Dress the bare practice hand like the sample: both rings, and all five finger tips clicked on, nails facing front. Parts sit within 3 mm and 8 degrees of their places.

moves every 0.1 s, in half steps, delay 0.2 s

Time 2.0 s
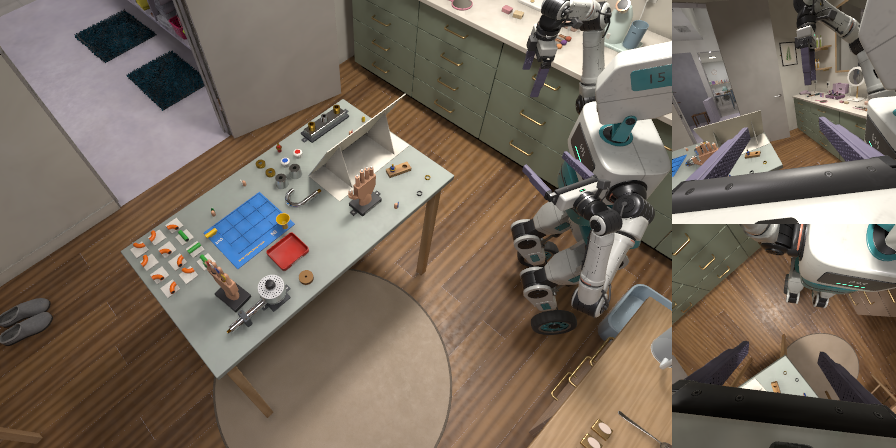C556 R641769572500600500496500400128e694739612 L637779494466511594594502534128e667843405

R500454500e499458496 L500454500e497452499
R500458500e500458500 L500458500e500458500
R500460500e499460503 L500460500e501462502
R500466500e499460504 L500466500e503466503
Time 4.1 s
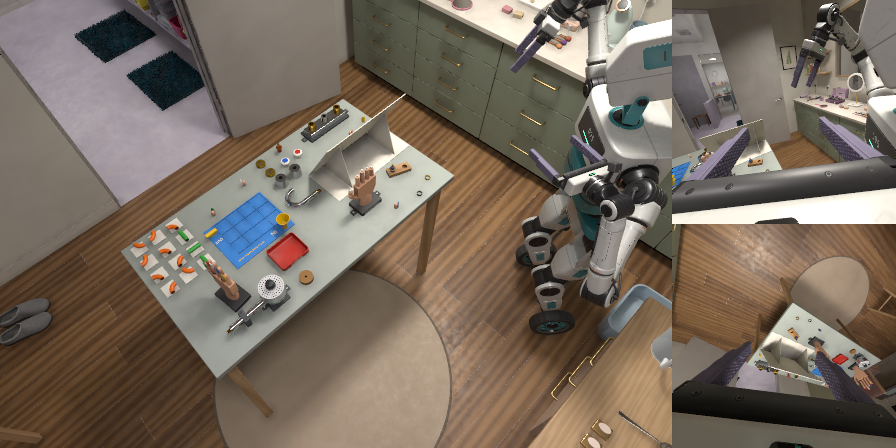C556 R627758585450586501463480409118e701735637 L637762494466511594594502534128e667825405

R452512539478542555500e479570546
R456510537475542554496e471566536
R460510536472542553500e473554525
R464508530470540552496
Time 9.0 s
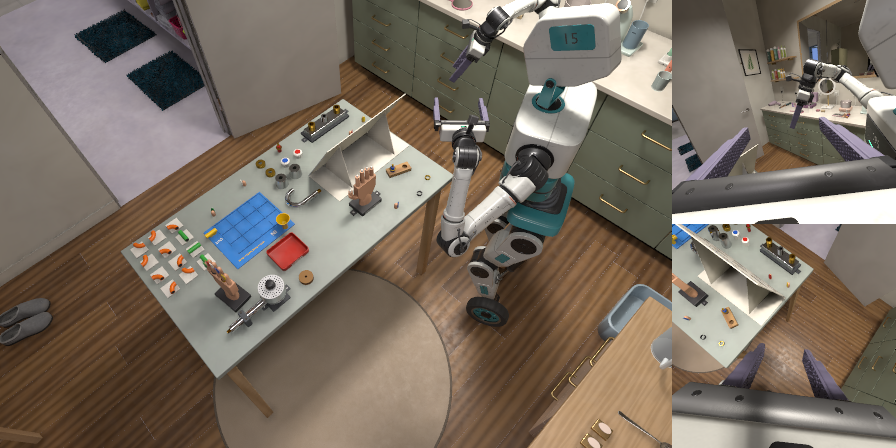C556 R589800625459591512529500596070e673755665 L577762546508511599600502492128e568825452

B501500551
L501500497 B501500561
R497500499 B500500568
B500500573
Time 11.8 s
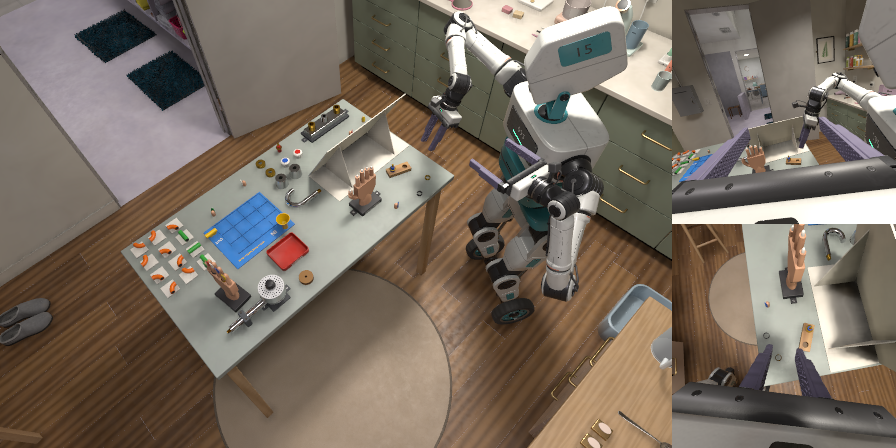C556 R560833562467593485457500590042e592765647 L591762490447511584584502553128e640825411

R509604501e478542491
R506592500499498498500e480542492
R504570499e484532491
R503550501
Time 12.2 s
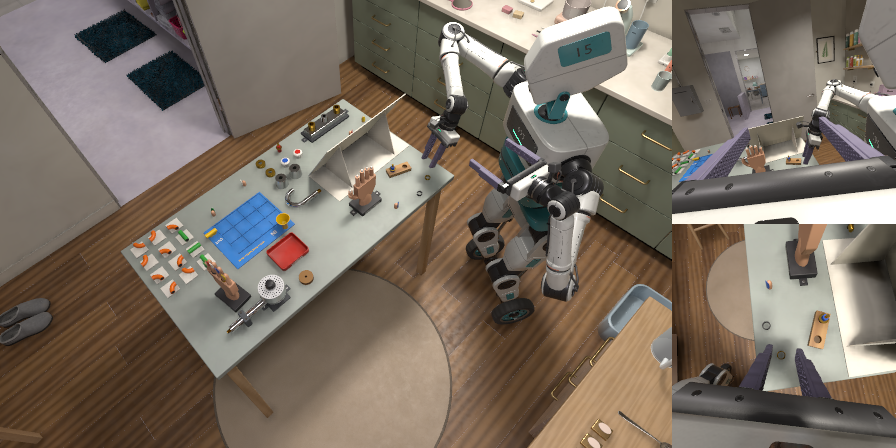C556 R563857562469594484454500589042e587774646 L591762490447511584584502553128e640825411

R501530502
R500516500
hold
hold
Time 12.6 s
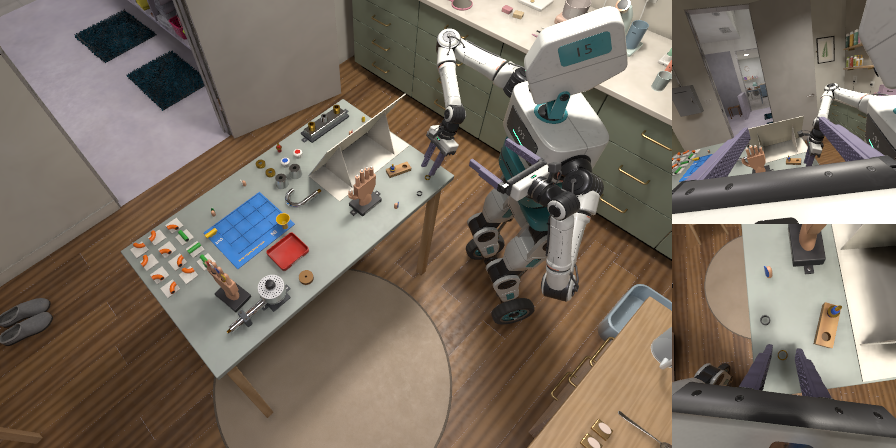C556 R563867562470594484454500589042e584780644 L591762490447511584584502553128e640825411

hold
R498502501
R498508501
R500512500502500499497
R500512500
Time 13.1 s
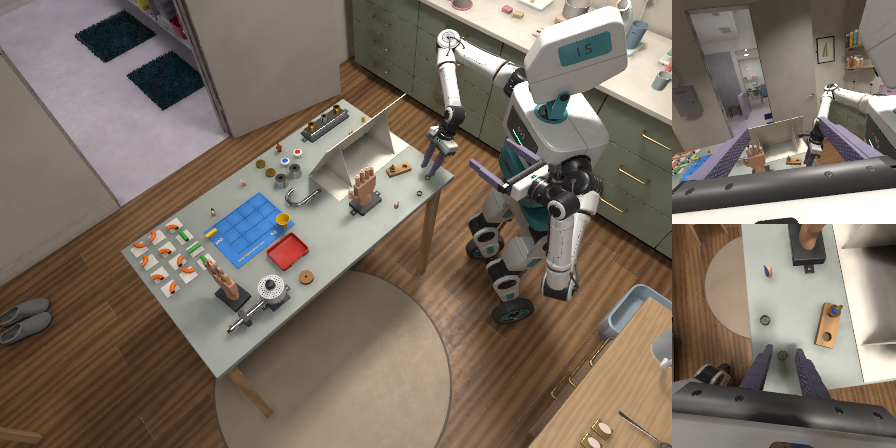C556 R563867562470594484454500589042e584780644 L591762490447511584584502553128e640825411

R500512500
R500512500
R501512502501500502497
R500510500
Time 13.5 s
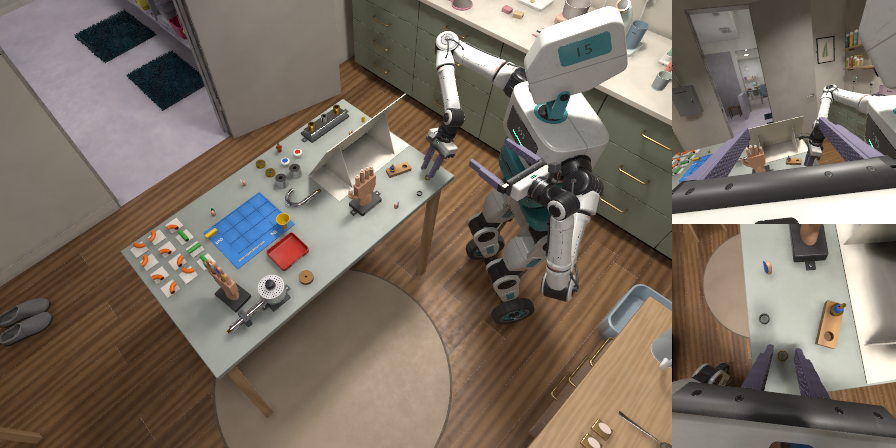C556 R563870562470594485454500589039e583781643 L591762490447511584584502553128e640825411

R500510500
R498510501
R500510500
R500508500
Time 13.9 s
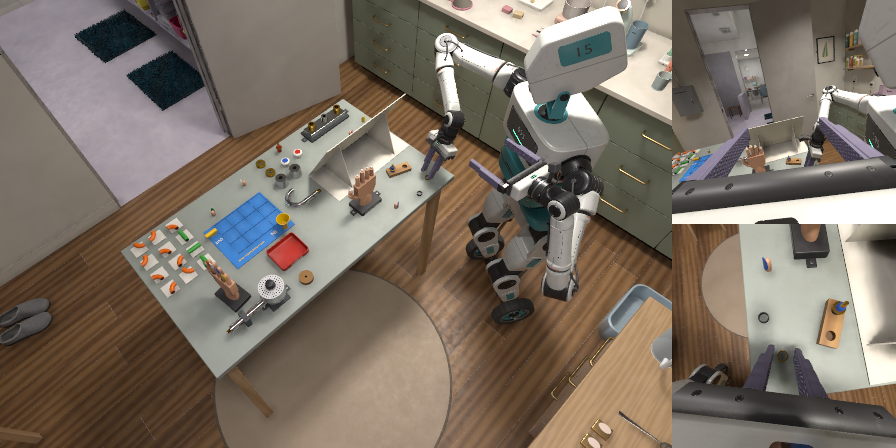C556 R563872562469594485454499589036e582783643 L591762490447511584584502553128e640825411

R500508500
R500510500
R500510500
R500508500
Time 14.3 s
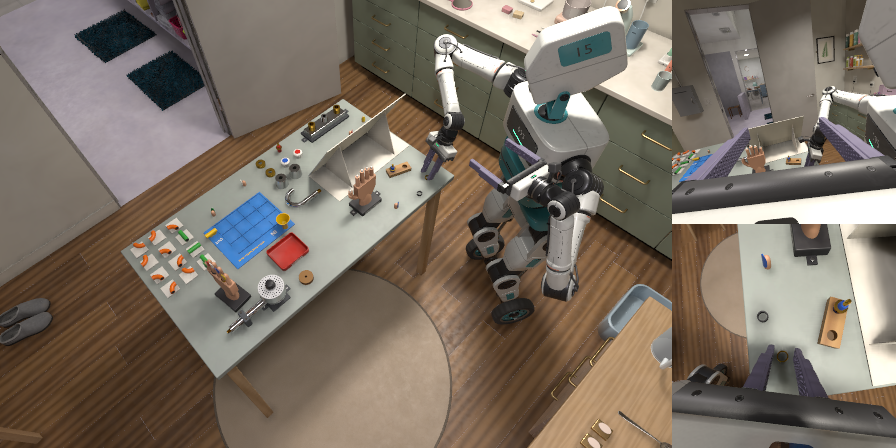C556 R563874562469594485454499589036e582784642 L591762490447511584584502553128e640825411

R500508500
R500510500
R502510499
R502510499
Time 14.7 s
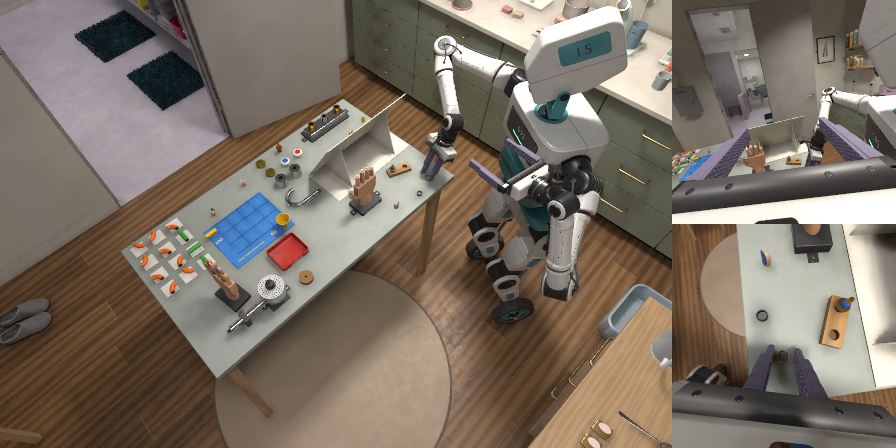C556 R563876562469594485454499589036e582785642 L591762490447511584584502553128e640825411

R500510500
R498508501
R500508500
R500510500e497498497
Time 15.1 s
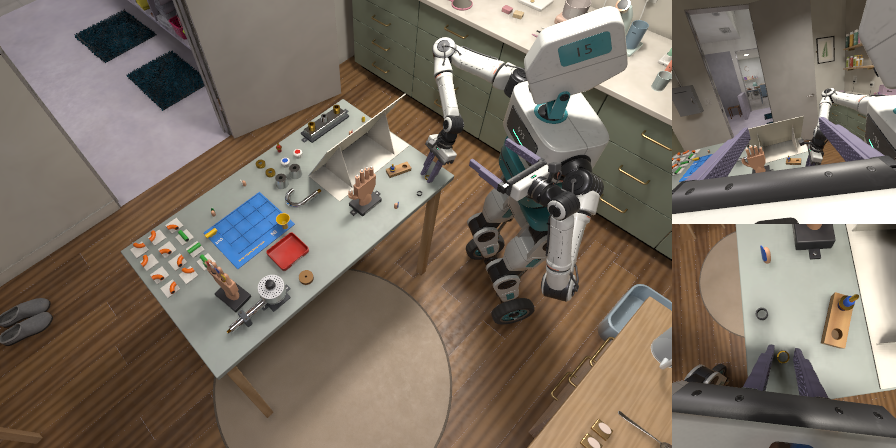C556 R563879562469594485454499589036e581787642 L591762490447511584584502553128e640825411

R500500500
hold
R500500500
hold
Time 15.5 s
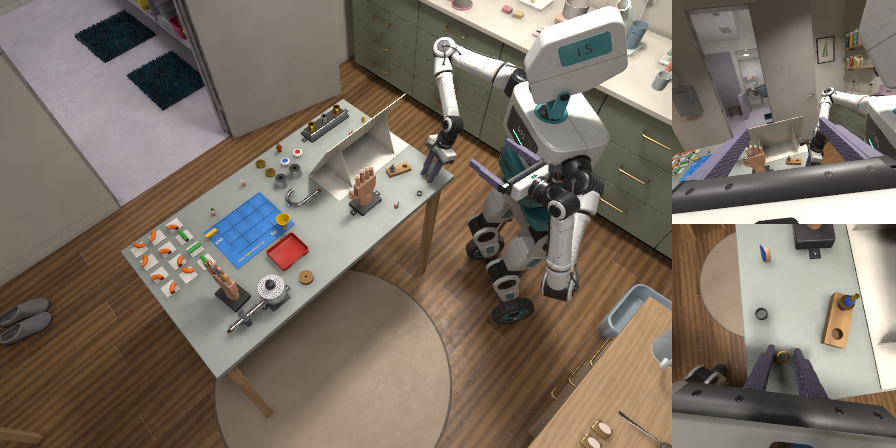C556 R563879562469594485454499589036e581786642 L591762490447511584584502553128e640825411

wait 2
R501498502
R503496501497500499500
hold
R499500498
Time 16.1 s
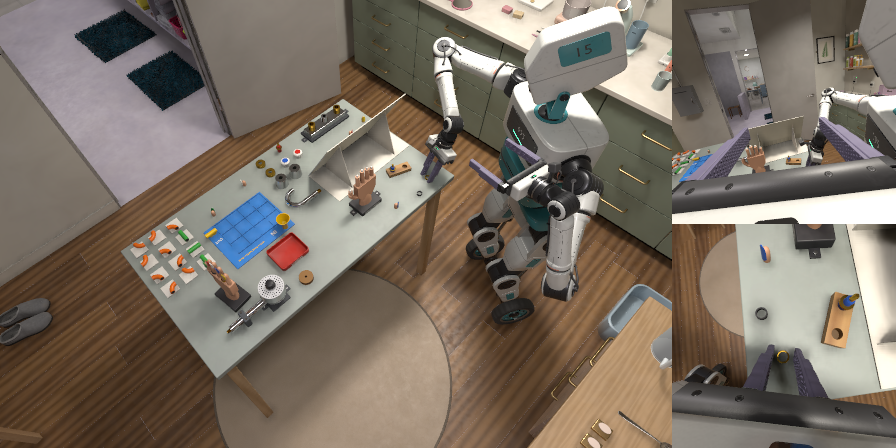C556 R563879562470594485454499589036e581786642 L590762490447511584584502553128e640825411

R499502498
R500502500500500500464
R500500500
hold
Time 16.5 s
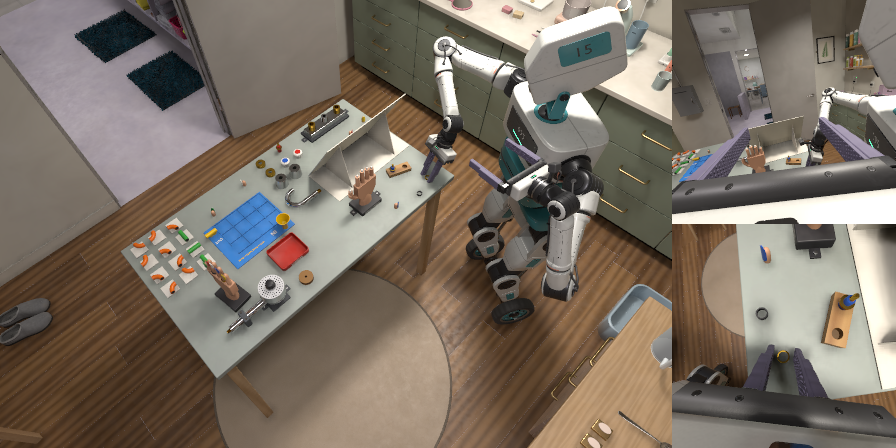C556 R563879562470594484454501589036e582786642 L590762490447511584584502553128e640825411

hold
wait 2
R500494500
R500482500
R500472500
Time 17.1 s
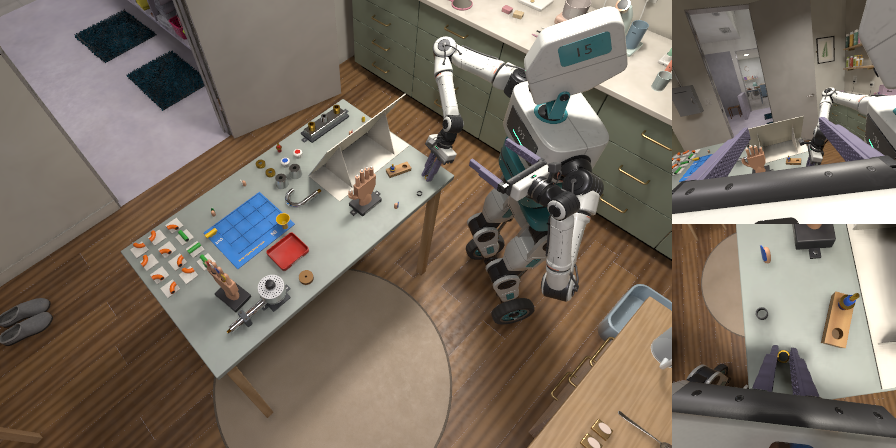C556 R563879562470594484454501589022e582786642 L591762490447511584584502553128e640825411

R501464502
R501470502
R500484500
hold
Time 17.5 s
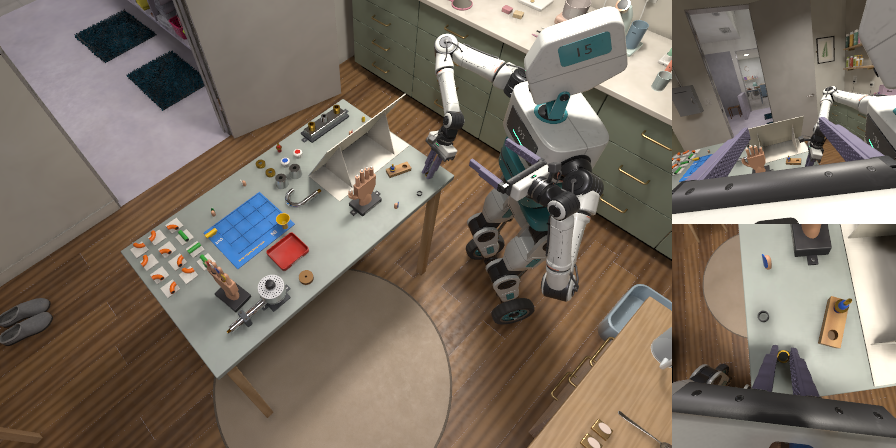C556 R563873562470594484454501589022e583784644 L591762490447511584584502553128e640825411

hold
hold
R499486498
R495466498
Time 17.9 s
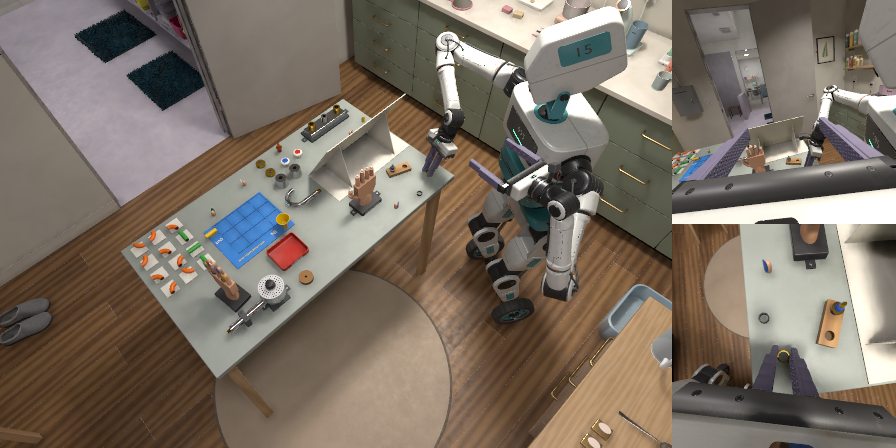C556 R563871562470594484454501589022e583783644 L591762490447511584584502553128e640825411

R483436494503498501500
R469412486503496501500
R452400479500494500500
R437400472500492500500e499452481
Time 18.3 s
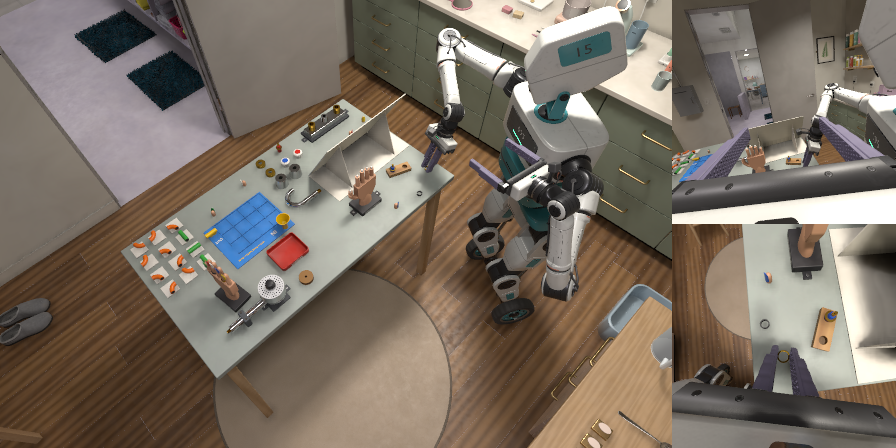C556 R561861561470594484453500588022e584779644 L591762491447511584584502553128e640825411

R424408466500492500500
R415416461500490500500
R408424459500490500500
R402432459501490502500
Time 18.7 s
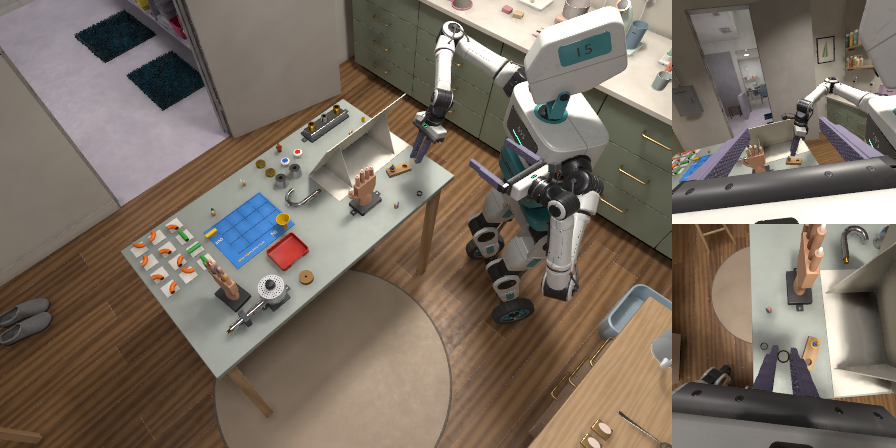C556 R546840554471594483448500585022e584769640 L591762490447511584584502554128e640825411

R397440457499488503500
R394448454499488503500e469488428
R392456454499488503500
R395464458499490503500
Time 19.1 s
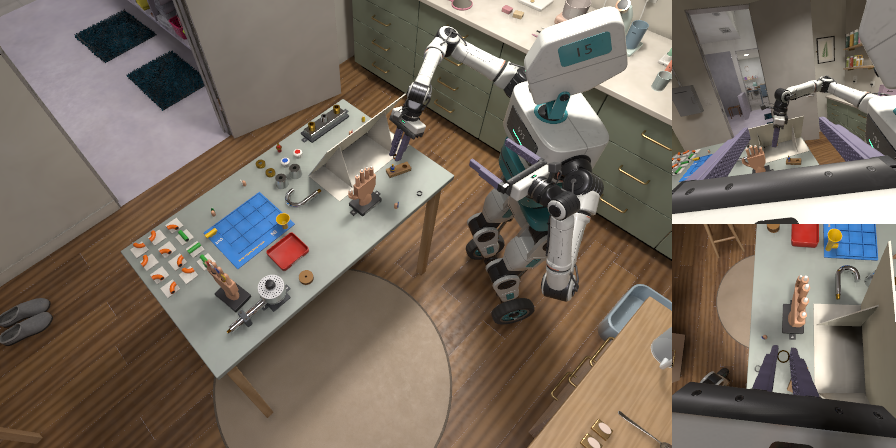C556 R525826545473594480440500580022e578766628 L591762490447511584584502554128e640825411

R410480465501492502500
R428490471501494504500
R453500483499496504500
R474504493499498503500
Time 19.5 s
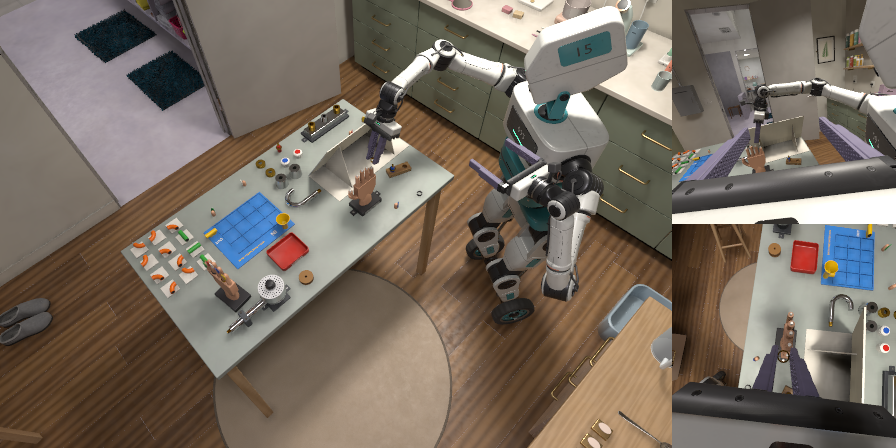C556 R505819536476594478434501575022e571766609 L590762490447511584584502554128e640825411

hold
hold
hold
R499508503
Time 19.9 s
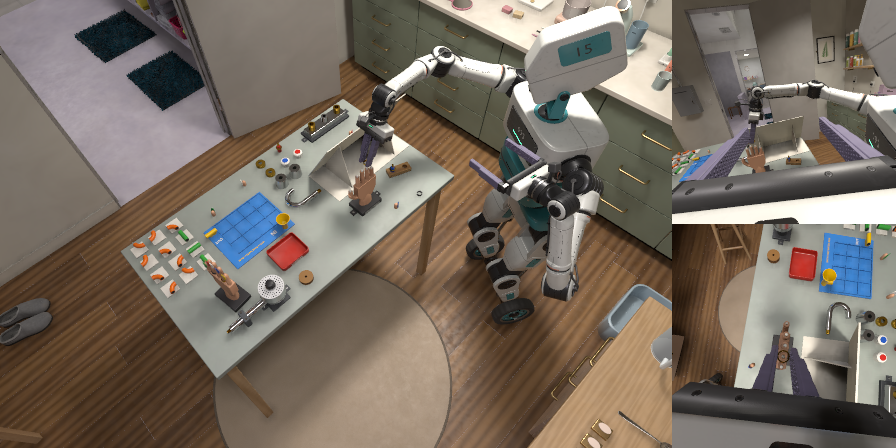C556 R500819534475594477433500574022e570767602 L590762490447511584584502553128e640825411

R499516503
R501522502
R501522502
R499522503
R499522503
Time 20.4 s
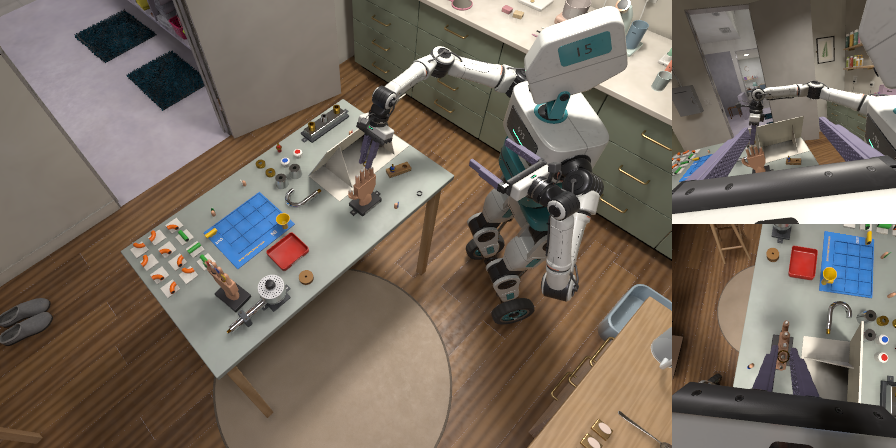C556 R500822534475594477433500574022e569768603 L590762490447511584584502553128e640825411

R501518502
R501514502
R500512500
R500510500
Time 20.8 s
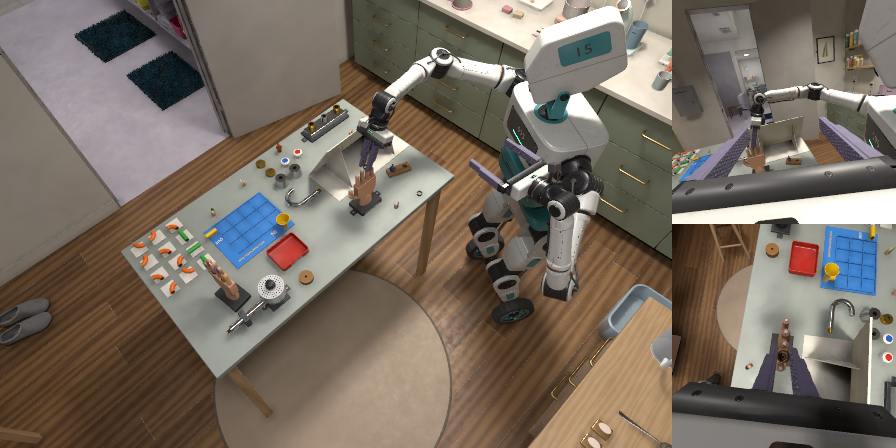C556 R500827535475594477433500574022e569770604 L590762490447511584584502553128e640825411

R500506500
hold
hold
R500508500
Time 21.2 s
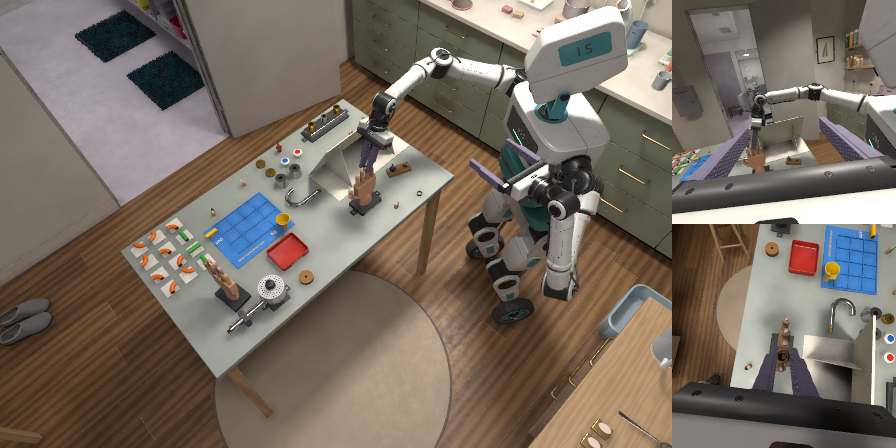C556 R500828535474594477433500574022e569771605 L591762490447511584584502553128e640825411

hold
R500510500
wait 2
R501510502
R503512501
R502512499
R501510497
R499510498
hold
